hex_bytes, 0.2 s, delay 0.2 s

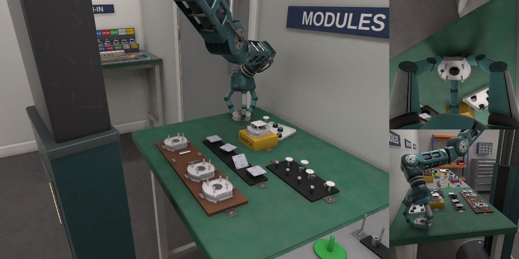R 173 406 1037, 0 100 0, 85 0 -52, 59, tips 0 -37 152, 33 19 152, -33 19 152. Base. Camera 429, -1 42 91, 100 2 0

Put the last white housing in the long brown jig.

8048007EE800800800B3C800800800800800800800800800800800800
